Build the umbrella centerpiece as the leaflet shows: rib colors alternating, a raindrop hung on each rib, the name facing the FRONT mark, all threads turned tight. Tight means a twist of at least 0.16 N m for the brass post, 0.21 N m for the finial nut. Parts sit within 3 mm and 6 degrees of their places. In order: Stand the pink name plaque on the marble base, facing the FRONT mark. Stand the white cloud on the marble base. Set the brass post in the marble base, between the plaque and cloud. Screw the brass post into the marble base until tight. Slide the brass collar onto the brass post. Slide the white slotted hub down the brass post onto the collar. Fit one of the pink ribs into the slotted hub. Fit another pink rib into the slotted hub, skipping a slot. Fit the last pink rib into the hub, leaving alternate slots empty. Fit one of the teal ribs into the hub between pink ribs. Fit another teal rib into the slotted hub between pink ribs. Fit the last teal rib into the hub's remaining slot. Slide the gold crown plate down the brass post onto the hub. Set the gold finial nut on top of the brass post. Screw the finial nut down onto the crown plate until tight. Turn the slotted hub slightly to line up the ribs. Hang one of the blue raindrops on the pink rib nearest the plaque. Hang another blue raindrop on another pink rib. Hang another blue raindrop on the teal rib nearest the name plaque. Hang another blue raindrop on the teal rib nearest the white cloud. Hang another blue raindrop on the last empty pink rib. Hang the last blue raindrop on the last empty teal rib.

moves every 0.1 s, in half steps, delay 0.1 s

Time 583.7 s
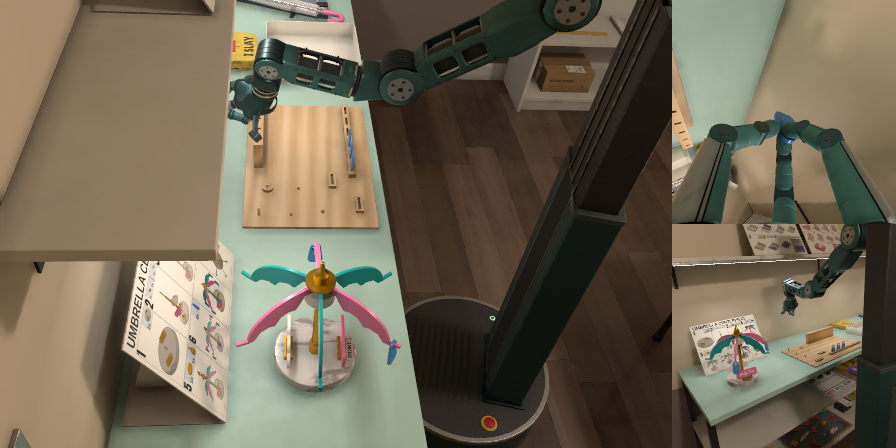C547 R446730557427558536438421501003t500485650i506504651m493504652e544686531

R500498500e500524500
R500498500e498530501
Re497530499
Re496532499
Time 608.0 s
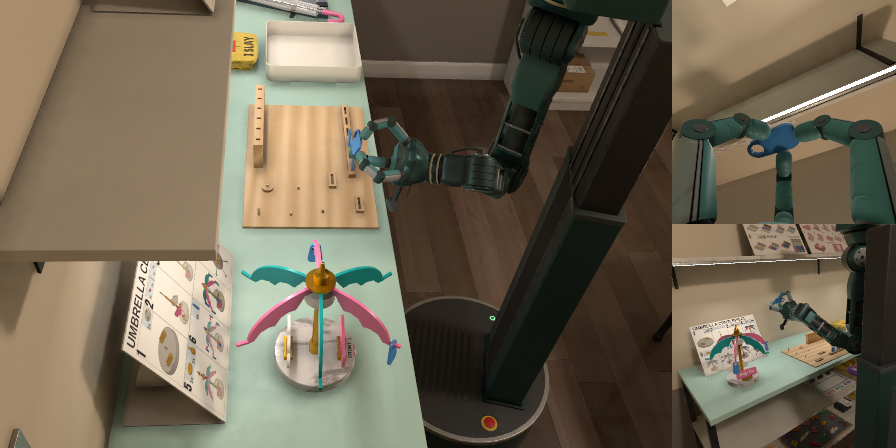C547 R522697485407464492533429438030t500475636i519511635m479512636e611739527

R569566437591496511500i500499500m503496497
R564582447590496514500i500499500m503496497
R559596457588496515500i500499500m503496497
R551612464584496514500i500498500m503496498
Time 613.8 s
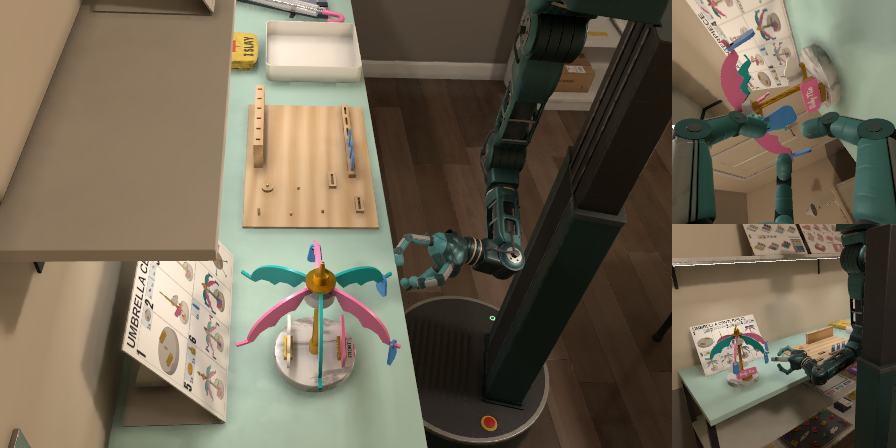C547 R550761462413513452547557432042t500471636i525514636m475515636e612739538

hold
hold
R500486500
R500472500
R500462500
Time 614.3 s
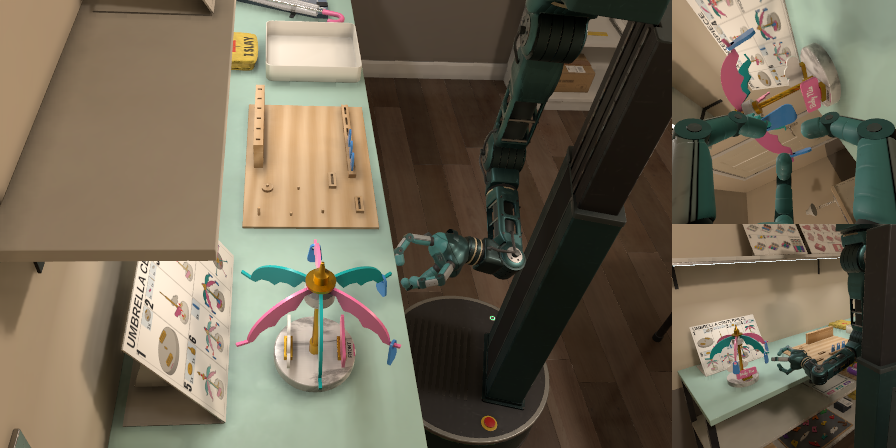C547 R550760461413513452547557432042t500471636i525514636m475515636e612739539

R500466500
R500478500
hold
R500498500
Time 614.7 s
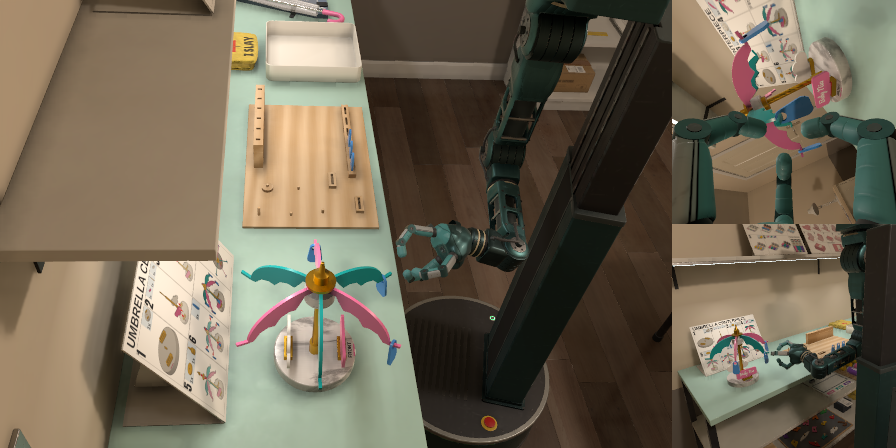C547 R550753461413514452547557432042t500471636i525514636m475515636e613738541

hold
Ri501500501
Rt500494506i506503506m494503506
Rt500478515i520512515m480512515
Rt500464516i532519516m468519516
Rt500456510i538522510m463522510
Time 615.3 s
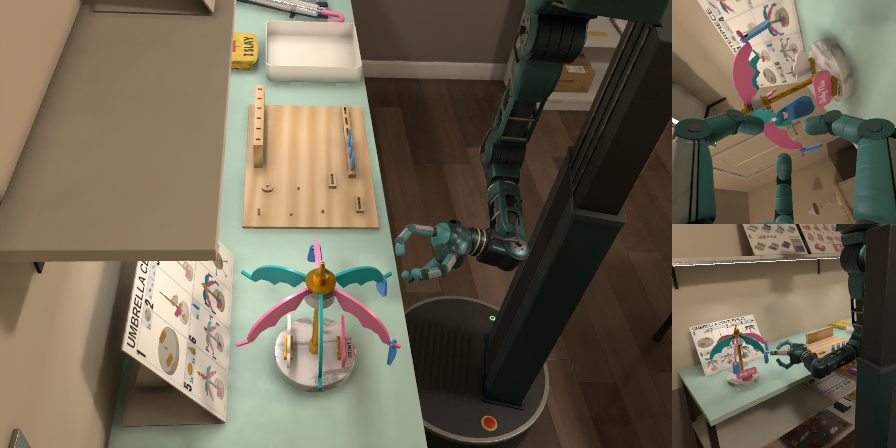C547 R550753461413513452547557432056t500464643i531518643m469518643e613738541

Ri527515503
Rt500480499i518510499m482511499
hold
Rt500496499
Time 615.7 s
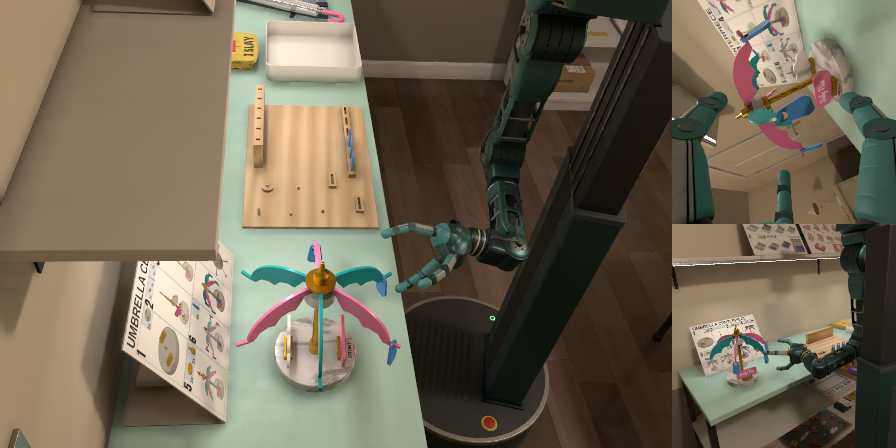C547 R550753461413513452547557432142t500420653i569540653m432539653e613738541

Rt500498500
Rt500499500
hold
R500490500e500494500
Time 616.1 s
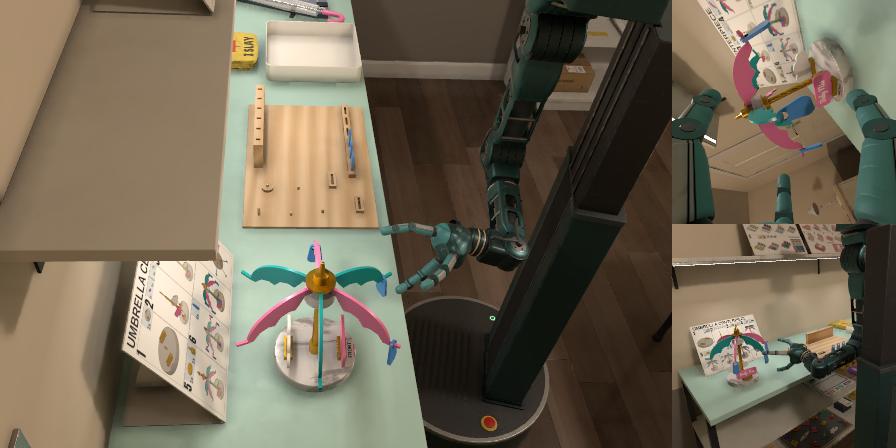C547 R550753461413513452547557432148t500415653i573542652m427542652e613738541

R500474500e500478500
R500458500e500462500
R500448500e500454500
R500448500e500454500
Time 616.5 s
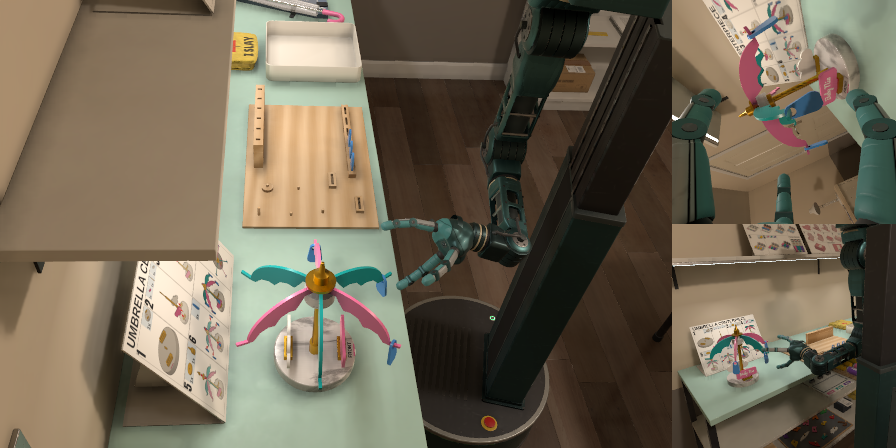C547 R550748461413513452547557432148t500415653i573542652m427542652e613734541

R500450500e500456500
R500454500e500456500
R500458500e500456500
R500466500e499456496
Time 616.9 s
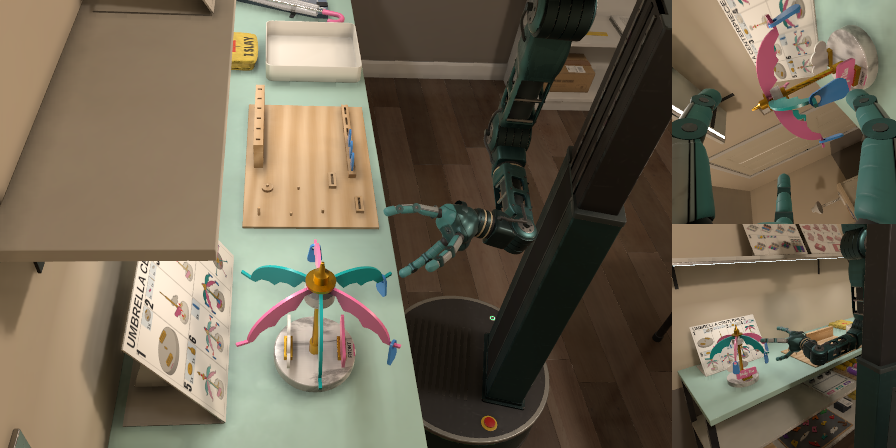C547 R550738461413513452547557432148t500415653i573542652m427542652e613725541

R500482500e501468496
R500494500
hold
hold
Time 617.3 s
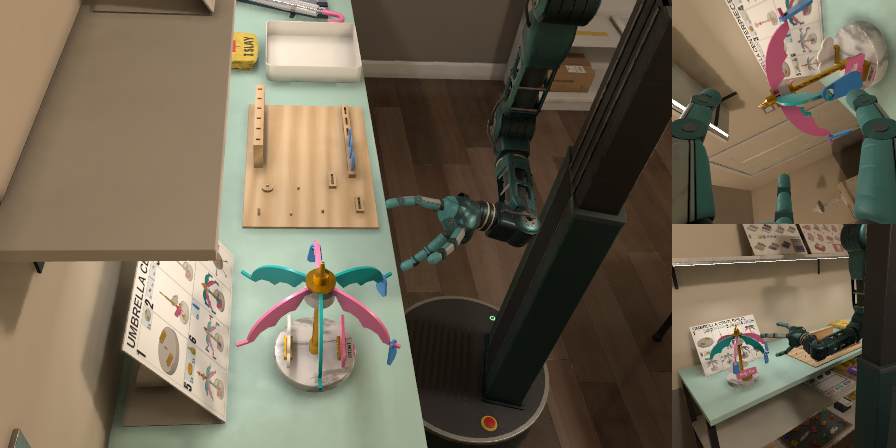C547 R550734461413513452547557432148t500415653i573542652m427542652e613719541

hold
R498500501492500495500t500502500i498499500m502499500
R498500501481502488500t500508500i494496500m506496500
R499500503462502478500t500512500i490494500m510494500
